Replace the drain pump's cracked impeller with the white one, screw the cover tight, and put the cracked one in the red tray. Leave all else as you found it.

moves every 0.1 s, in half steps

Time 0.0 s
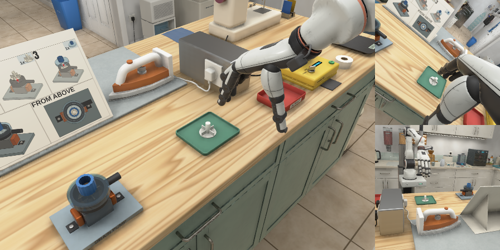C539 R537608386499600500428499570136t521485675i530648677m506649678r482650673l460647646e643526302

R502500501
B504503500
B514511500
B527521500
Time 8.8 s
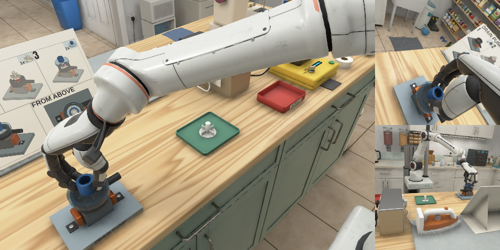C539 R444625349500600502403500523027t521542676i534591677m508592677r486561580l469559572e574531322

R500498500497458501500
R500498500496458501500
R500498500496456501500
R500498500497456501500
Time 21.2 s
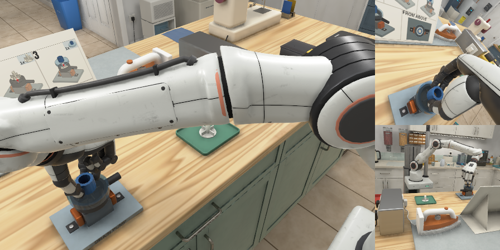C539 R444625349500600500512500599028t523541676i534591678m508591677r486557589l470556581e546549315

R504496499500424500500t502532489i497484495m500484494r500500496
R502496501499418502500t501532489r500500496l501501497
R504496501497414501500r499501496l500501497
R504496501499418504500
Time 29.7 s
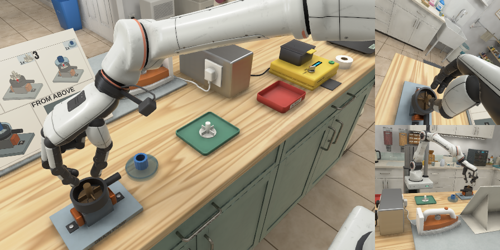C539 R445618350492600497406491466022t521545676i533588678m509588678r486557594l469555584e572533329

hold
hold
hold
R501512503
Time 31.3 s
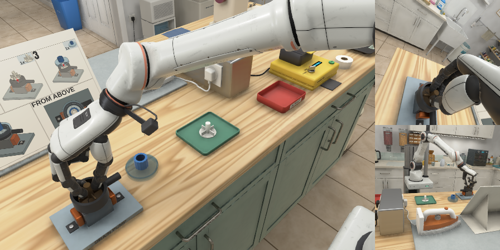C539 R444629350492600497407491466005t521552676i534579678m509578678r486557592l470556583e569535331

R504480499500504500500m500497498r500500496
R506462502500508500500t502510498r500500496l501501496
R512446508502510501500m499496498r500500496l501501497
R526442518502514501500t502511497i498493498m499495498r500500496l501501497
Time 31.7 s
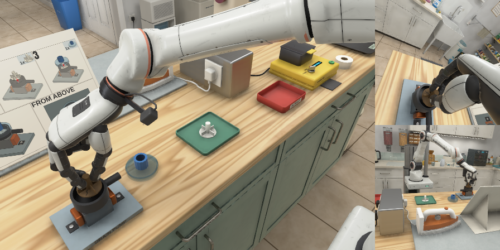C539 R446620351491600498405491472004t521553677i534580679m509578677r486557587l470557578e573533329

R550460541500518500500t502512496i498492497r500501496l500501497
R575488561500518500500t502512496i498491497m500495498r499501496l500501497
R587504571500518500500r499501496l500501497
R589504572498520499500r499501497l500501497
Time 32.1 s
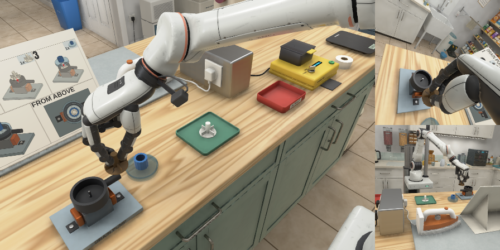C539 R461618364490599499402490486004t521553677i534579679m509578677r486558582l470558574e584528327

R589502572501520498500
R589502572501520498500r500502498l500501499
R589504570501518498500
R589504572501518496500
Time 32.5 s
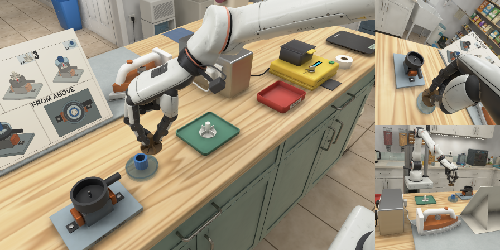C539 R480618380489599500401489500004t521553677i534579679m509578677r486560580l469560572e595526324

R589504572501520496500t503513496m500496498r500502499
R589504572501520496500
R589504572501520498500
R587504571501520498500
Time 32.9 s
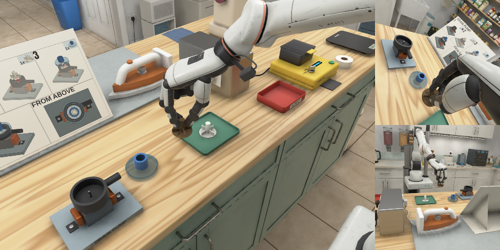C539 R499619395489599501402489516004t521553677i534579679m509578677r486561579l469560572e602525321

R587504571501518496500
R587504571501518496500
R587504571501520496500
R587506571501520496500
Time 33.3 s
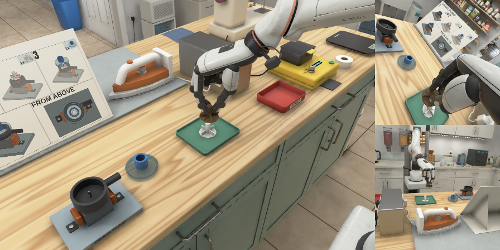C539 R518620411490599503405490530004t521553677i534579679m509578677r486561579l469560572e604525320

R588504573501520498500
R588504573501520498500
R588504573501520498500
R587506571501520496500
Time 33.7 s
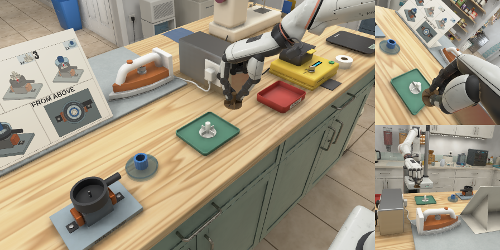C539 R537621426490599504411490543004t521553677i534579679m509578677r486561579l469560572e605525322

R585506570501520496500
R586506573501520498500
R588508573501520498500
R587514571501520498500
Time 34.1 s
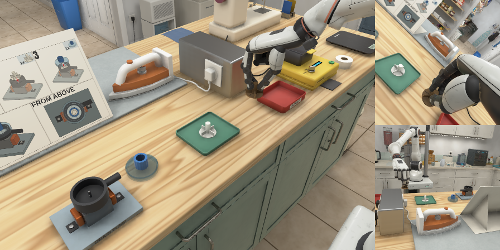C539 R555623442491600504418490556004t521553677i534579679m509578677r486561579l469560572e605526328

R585518570501520496500
R585520570503520497500
R584526568503520499500
R580528565501518498500
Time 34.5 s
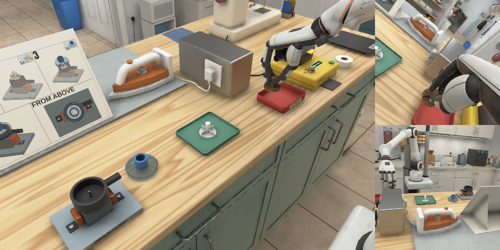C539 R573628457492600505427491568004t521553677i534579679m509578677r486561579l469560572e607528338

R571528560501518498500
R560524550503516499500t503513496i497490496
R546520535503510499500
R530512524503506497500
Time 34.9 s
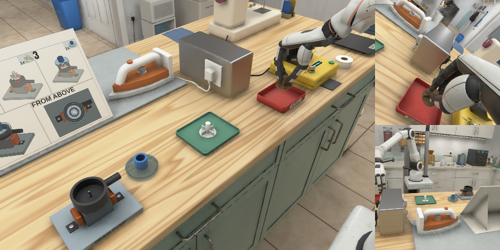C539 R585632466493600506433491574004t521553677i534579678m509578677r486561579l469560572e609531347

R513506512503504497500
R503500503
hold
hold
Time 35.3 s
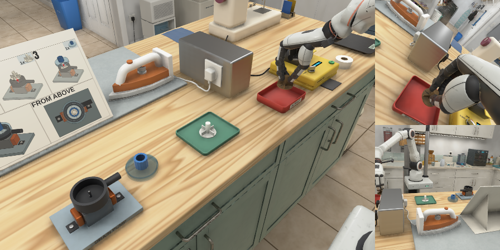C539 R586633468494600507434491575004t521553677i534579678m509578677r486561579l469560572e610531348

hold
hold
R497500497
hold
hold
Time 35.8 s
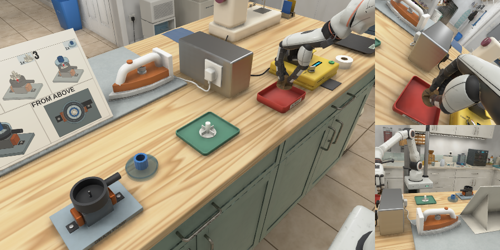C539 R586633467494600507434491575004t521553677i534579678m509578677r486561579l469560572e609531348

hold
R497508495
R494522494
R492536493
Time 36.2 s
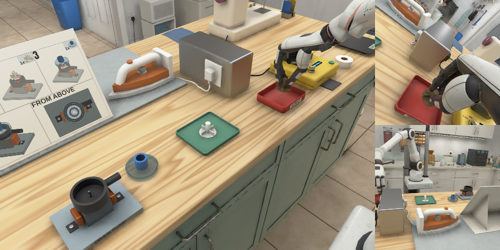C539 R585636467494600507434491575004t521553677i534579678m509578677r486561579l469560572e609531348

R491544495t504513496m500497499
R495540496
R497536497
R499526497
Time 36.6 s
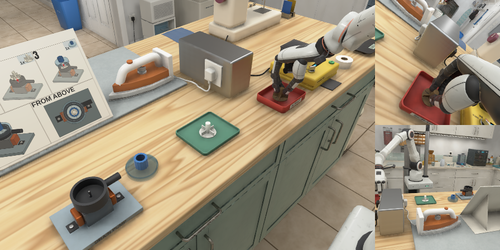C539 R584645467494600507434491575004t522553677i534579678m509578677r486561579l469560572e609533352

R501516498t503510497i498493497m500498499
R501506498t501503499i499497499m500499500
Rt500499500i500501500m500501500
Rt500499500i500501500m500501500
Rt500498500i500502500m500502500
Rt500497500i500502500m500503500
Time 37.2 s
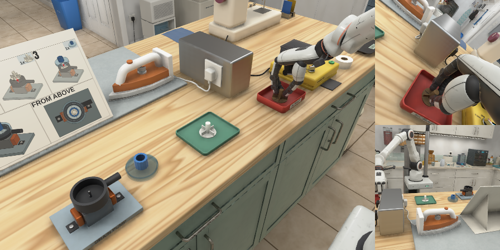C539 R584647467494600507434491575007t522552676i534582679m509579677r486561579l469560572e609533352

Rt500494500i500506500m500507500r500499502l500499502
Rt500488500i499509499m500512500r500500505l500500504
Rt500488500i500507499m500508500r500499506l500498505
Rt500489501i500503500r500499504l501497508
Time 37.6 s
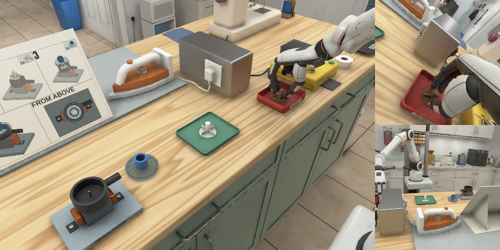C539 R584647467494600507434491575027t521542676i534590678m509590677r486561584l469559576e609533353

Rt500499500r500496506
Rt500503500i500499500r500498506l501498504
Rt500504500m500500501r500498505l501500502
Rr500500503l501500502
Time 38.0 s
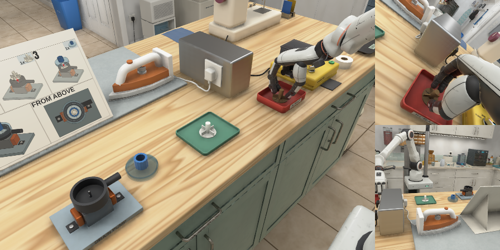C539 R584647467494600507434491575028t521541676i534590678m509590678r486557591l470555583e609533353

Rr500500502
R501496498t500501500
R501482498500498500500
R501466498500496500500
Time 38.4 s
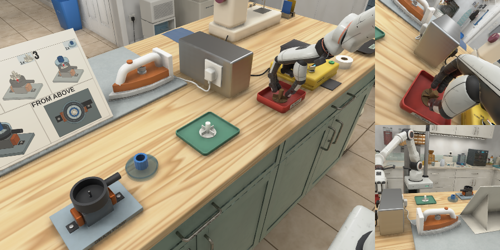C539 R584645467494600507434491574026t522543676i534590678m509590678r486557593l470556584e609533352

R497446497500492500500
R488434490500488500500i500501500m500499499
R462442474500484500500t500503499i500499500m500497499l500500499
R435464455500482500500t500501500m500499500l500499500
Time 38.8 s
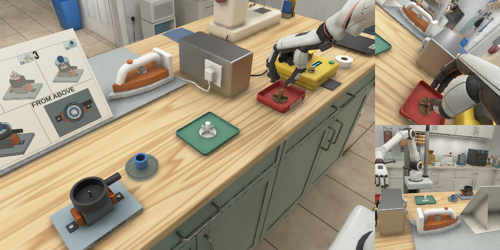C539 R578633463493600507427491567024t522544676i534590678m509589677r486557593l470556584e609531347

R417486445498482499500t500503500m500499500l500500499
R410496441497482501500t500507499i499497499m500497499r500500497l500501497
R410504439499482502500t500499500i500500501m500501500r500500501l500500501
R412504439499482502500i500501501
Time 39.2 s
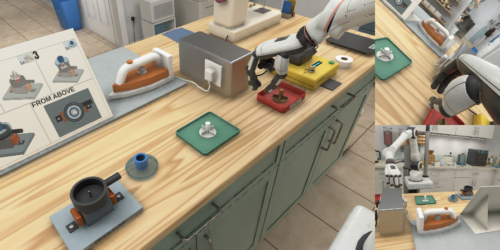C539 R559633450493600506418491557020t522546676i533589678m509588677r486557593l469555584e605528340

R411502441499484502500m500502501
R410502441499484502500
R412504439499484502500l501500500
R412504439499484502500
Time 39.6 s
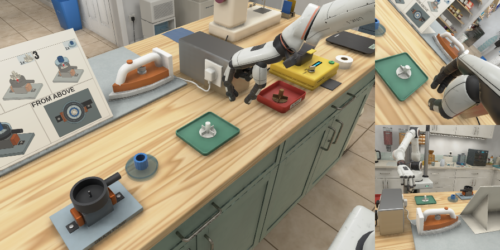C539 R539634437493600505412491547024t521544676i534589679m509589678r486557594l470555585e602527335

R411504441499484502500
R417500445499484502500
R426500450499486502500
R440500458499488502500
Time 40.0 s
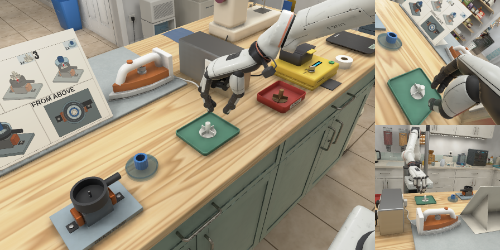C539 R522634426493600504407492537024t522544676i534589679m509589678r486557594l470555585e599527333

R455502469499490504500
R471500478499494504500
R486500490
hold
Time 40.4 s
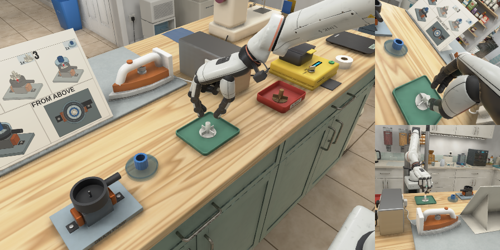C539 R516635422491600504406491533024t522544676i534589679m509589678r486557594l470555585e597527333

hold
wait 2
R503498499
hold
hold
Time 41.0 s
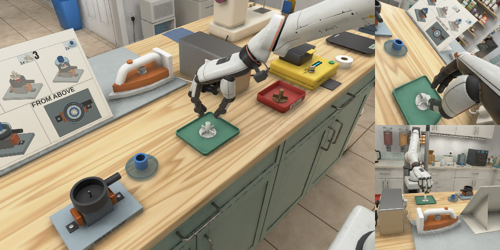C539 R516635422491600503406490533024t522544676i534589679m509589678r486557594l470555585e598527333

R502514501t500501501i500499500m500499500
R501530498t500502500i500497499m500498499r500500499l500500499
R501538498t500501500i500499500m500499500
R501536498t500503500i500496500m500497500
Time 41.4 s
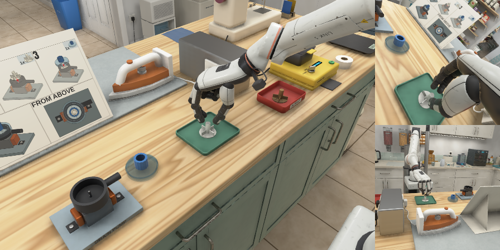C539 R516641422491600503406491533021t522545676i534588678m509588678r486557593l470555584e596528336

R501530498500500500500t500504500i500495500m500496500
R501526498t500504500i500494500m500495500l500500501
Rt500505500i500494500m500495500r500500501
R503502499i500494500m500495500
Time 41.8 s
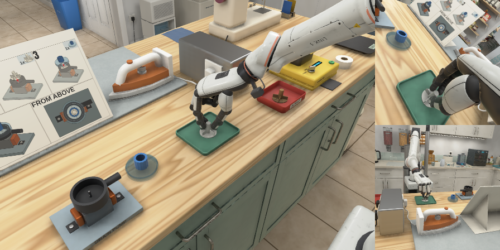C539 R516646422491600503406491533009t522550677i534580679m509581678r486557594l470555585e595529338

Rt499504500i500494500m500495500
Rt500499500i500499499m500495500
Rt500505499i499497499m500499499r499500499l501500499
Rt501510497i499496498m500498498r500500496l501501496
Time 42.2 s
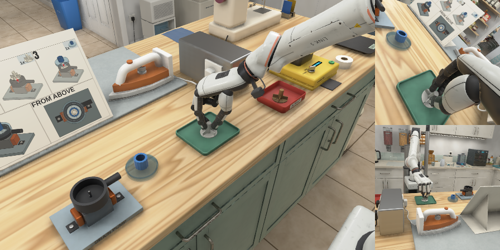C539 R516646422491600503406491533006t521551677i534578678m509579678r486557593l470555584e595529338

R501496498t501511497
R500484500500498500500t501510497i499494498m500495498r500500496l501501496
R500466500500494500500r500500496l501501496
R499444496500490500500r500500496
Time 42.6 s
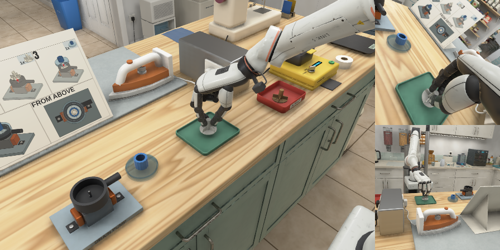C539 R516641422491600503405491530004t521552677i534578678m509579678r486557588l470557579e596528337

R492430487500486500500r500501496l500501497
R470432468500482500500t501510497i498494498r499501496l500501497
R449444449500480500500t501512497i498493498m499495498r499501496l500501497
R435462434498480499500t502513496r500501496l500501497
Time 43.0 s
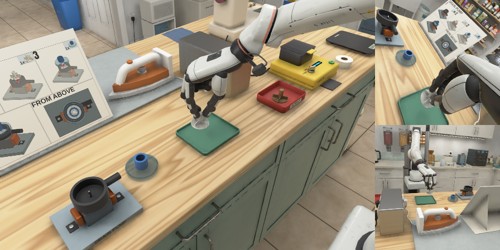C539 R508628414491600502402491517003t522553676i534578679m509578678r486558583l469558575e597527332

R428474427498482499500t501510497r500501497l500501497
R428482423500482500500t501508497m500496498r500502498
R428482423499482502500t501509497
R427482425499482502500t501511496m500495497r499502499
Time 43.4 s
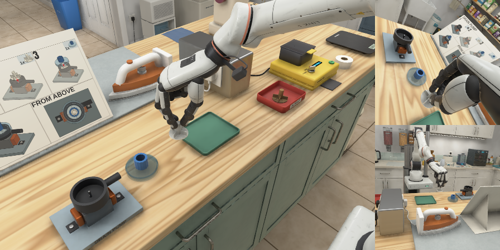C539 R491624398492600501400492504003t521553676i534577679m508578677r486560580l469559572e595527329

R427482425497482501500t502512496i498493497m500495498
R428484423497482501500
R427484425499482504500
R429486426499482504500
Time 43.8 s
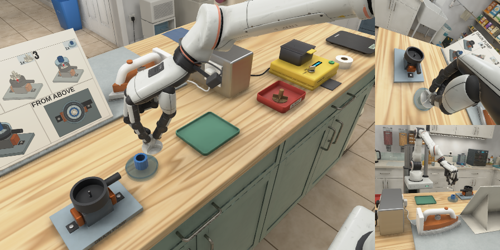C539 R475620381492600500401492490003t522553676i534577678m508578677r485561580l469559572e590527329

R431488426499482502500
R430492428499484502500
R428496427499484504500
R432500429497484503500
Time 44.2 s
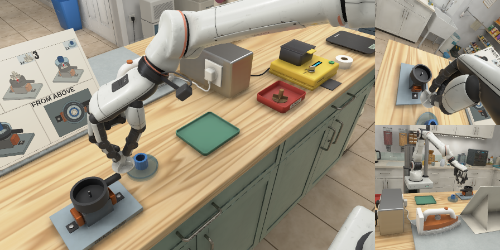C539 R459619365492600499403492477003t522553676i534577678m508578677r485561580l469559572e583529329

R435504432497484501500
R443504440499486502500
R451504449499488504500
R466502462499492504500
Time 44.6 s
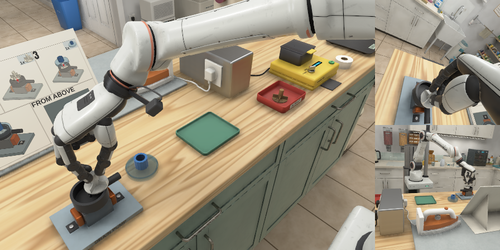C539 R447621352493600498406492468003t522553676i534577678m508578677r485561580l469559572e573533330

R477500474499494504500
R491498489
Rt501510497m500496498
Rt501508498i498493498m500497498
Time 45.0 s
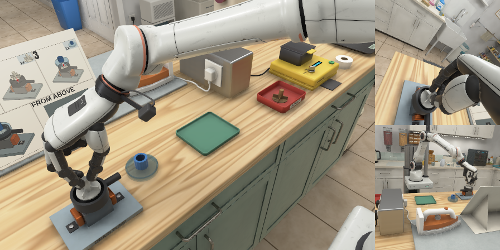C539 R444621350492600498406491466003t522553676i534577678m509578677r485561580l469559572e571534330

Ri498494498
Rm500497499
hold
hold
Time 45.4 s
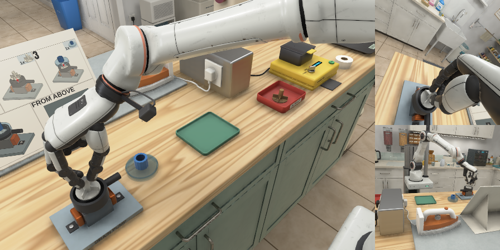C539 R444621350491600497406491466003t522553676i534578678m509578678r485561580l469559572e571534330

R504496501
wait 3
R504500499
R505502497
R505504497
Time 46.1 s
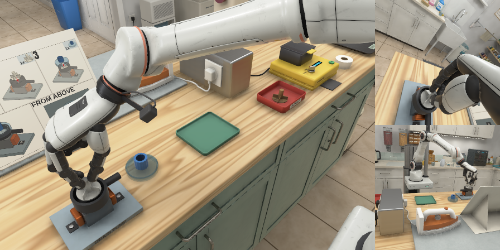C539 R444622350491600497406491466003t522553676i534578678m509578678r485561580l469559572e571534330

R503506499
R503510499
R504510499
hold
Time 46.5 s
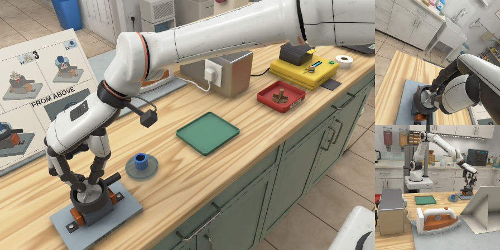C539 R445624350491600497406491466003t522553676i534578678m509578678r485561580l469559572e571534330

hold
hold
R502504501
R502510501
R504514499
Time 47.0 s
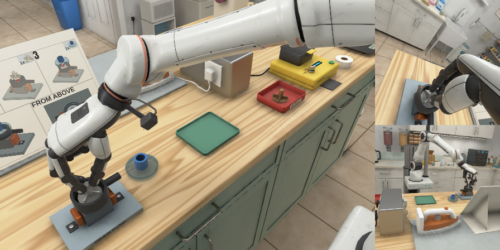C539 R444625350491600497406491466003t522553676i534578678m509578678r485561580l469559572e570534330

R504510499t500506498i499495498m500498499
Rt500502500i500498500m500499500
Rt500499500i500501500m500501500
Rt500499500i500502500m500502500
Rt500498500i499502500m500503500
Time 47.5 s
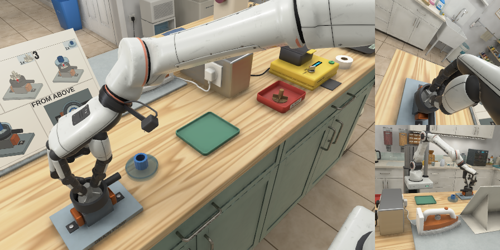C539 R444626350491600497406491466006t521551677i534579679m508579677r485561580l469559572e570534330

Rt500498500i499502500m500503500
Rt500495500i500507500m500506500r500499502l500499502
Rt500493500i500510499m500507500r501496504
Rt500496500i500507500r500498508l501497507
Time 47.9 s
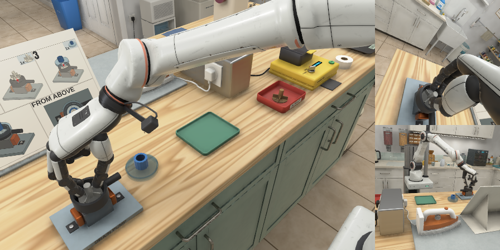C539 R444627350491600497406491466019t521546677i534586678m508586677r486559582l469558574e570534330

Ri500502500r500499506l501499504
Rr500500504l502497505
Rr500500503l501498504
Rr500500503
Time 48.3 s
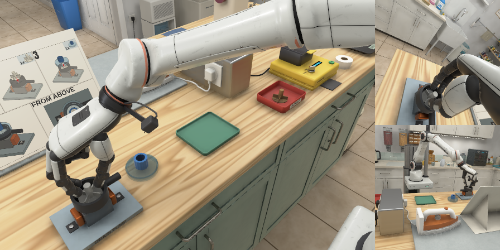C539 R444627350491600497406491466022t521545677i534588678m508588678r486557589l470555581e570534330

Rr500500503l500500502
Rr500500503l500500502
R502496501r500500503l500501502
R502482501500498500500
R506466502501496498500
